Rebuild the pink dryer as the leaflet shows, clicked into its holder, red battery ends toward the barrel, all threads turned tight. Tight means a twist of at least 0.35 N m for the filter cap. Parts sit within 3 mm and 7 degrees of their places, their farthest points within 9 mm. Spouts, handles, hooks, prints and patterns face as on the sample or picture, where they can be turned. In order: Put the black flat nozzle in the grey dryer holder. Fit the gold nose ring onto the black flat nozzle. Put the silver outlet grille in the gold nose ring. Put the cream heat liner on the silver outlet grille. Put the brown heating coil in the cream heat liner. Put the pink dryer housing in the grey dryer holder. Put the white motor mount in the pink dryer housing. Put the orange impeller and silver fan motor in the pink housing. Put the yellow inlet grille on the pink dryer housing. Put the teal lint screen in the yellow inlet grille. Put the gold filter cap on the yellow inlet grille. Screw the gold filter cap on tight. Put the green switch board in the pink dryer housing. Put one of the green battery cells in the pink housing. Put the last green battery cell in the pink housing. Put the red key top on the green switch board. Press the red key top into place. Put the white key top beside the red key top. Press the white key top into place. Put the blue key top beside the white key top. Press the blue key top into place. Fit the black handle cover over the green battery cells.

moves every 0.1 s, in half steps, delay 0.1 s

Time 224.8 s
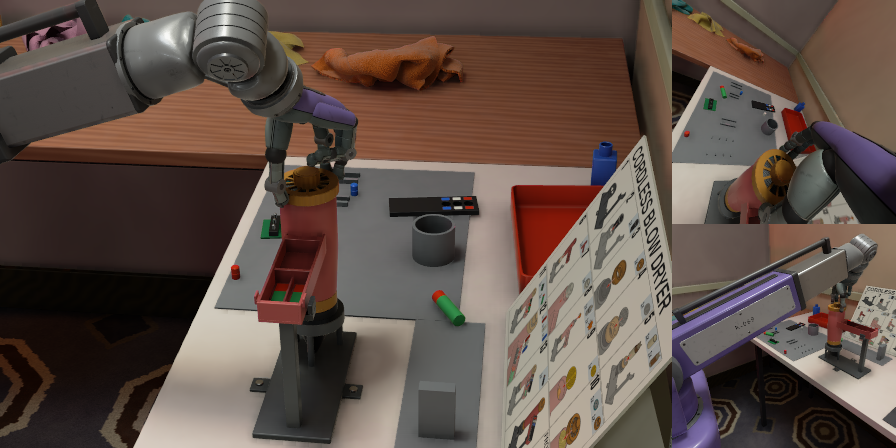C529 R487637525500600500566500575067t515504622i524587623m506586623r492531578l482532570e448595508

Rt500518499i499489500m500492499r500500498l501500499
Rt502535494i499480499m500484497r500499496l501499496
Rt503547488i498473498m499476495l502499496
Rt504545488r500499496l502499496
Rt504546487i497472497m499475494r500499496l502500496
Rt505546486r500499496l501500496
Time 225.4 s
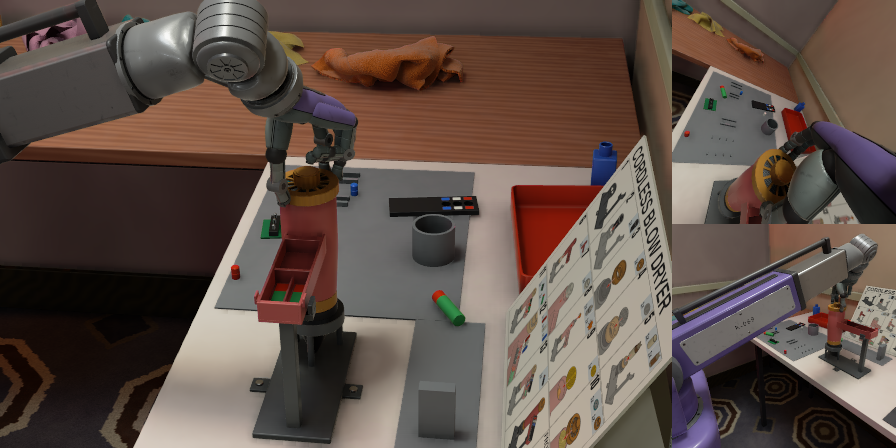C529 R487637525500600500566500575062t515508623i524585623m506584623r492530574l483531565e448595508

Rr500499496l501499496
Rr500499496l500499496
Ri498471496r500499496l500500496
R497498499500506500500r500499496
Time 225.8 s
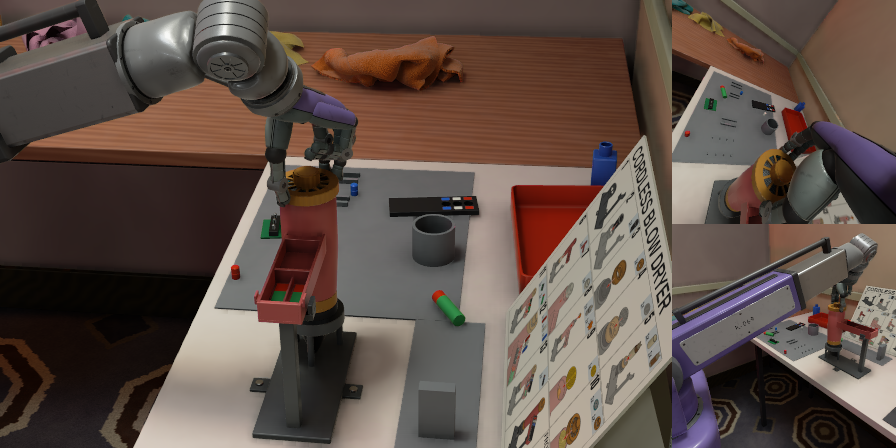C529 R487637525500600500566500575062t515508623i524585623m505584623r492529570l484530561e448595508

R497498499500542500500r500499496
R497500499499580498500
R497500499501602497500t504546485r500500497l501500499
R497500499501608497500
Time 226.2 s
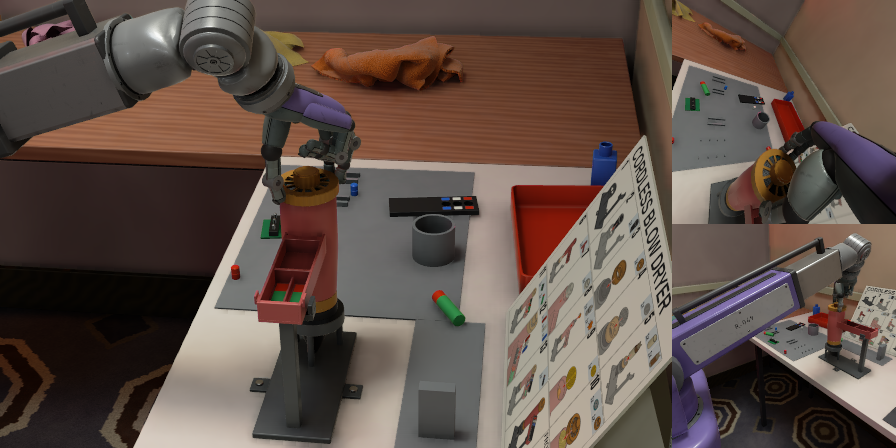C529 R487637525499600500588501548062t515508623i524585623m505584623r492528566l483531558e440595516

R497500499499608498500
R498500501499608498500
R498500501499608498500
R498500501499608498500
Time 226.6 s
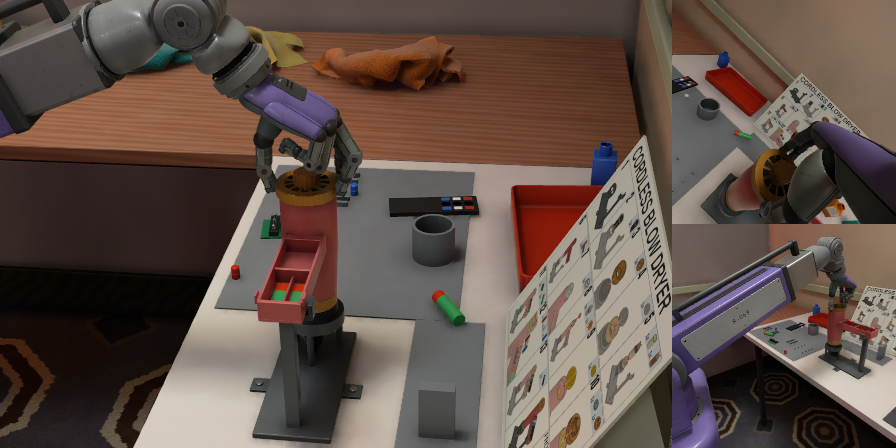C529 R487637525499600500599501485062t515508623i524585623m505584623r492528565l484531557e436596528

R500500500499608498500
R500498500497608499500
R500498500497608499500
R500500500497608499500
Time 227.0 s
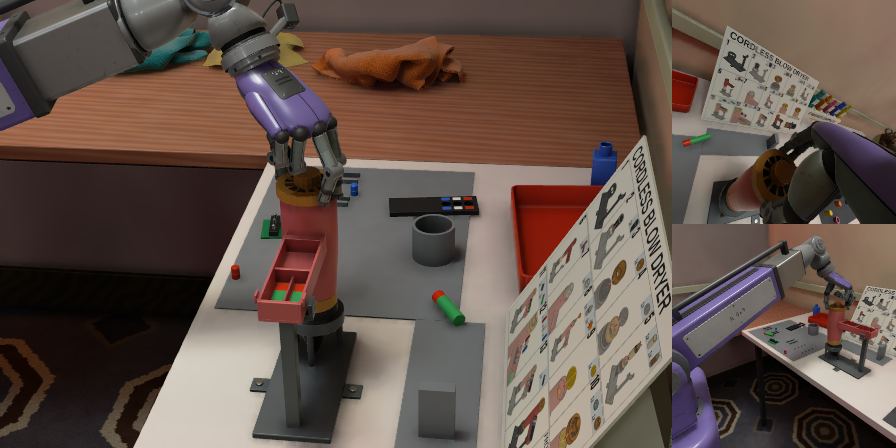C529 R486637525500600501556501417062t514508623i524585623m505584623r492528565l484531557e446595546

R502500499497608499500
R502498499498602501500
R502498499498568501500
hold
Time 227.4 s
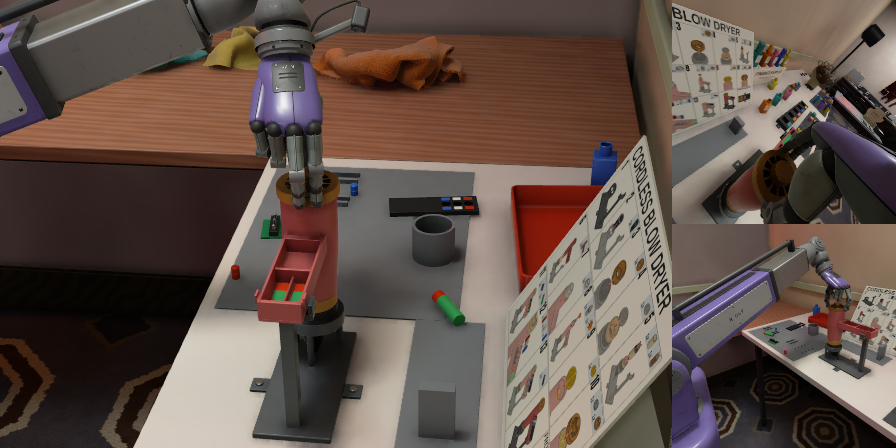C529 R486637525501600501496501400062t513508623i524585623m505584623r492528565l484531557e459595550

R500498500498506501500
hold
hold
R499498498500500500500t509545485r500501498
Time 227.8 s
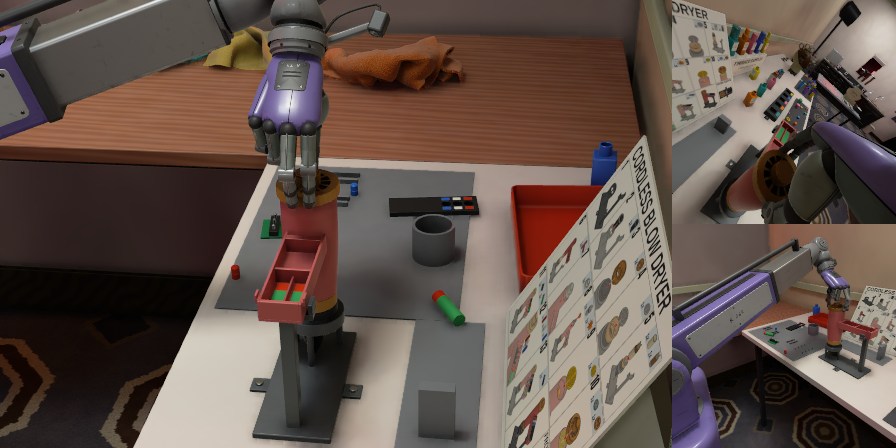C529 R486637525500600500484500401062t512508623i524585623m505585623r492528565l484531557e463595551

hold
hold
hold
Rt505543488i497473497m501477494
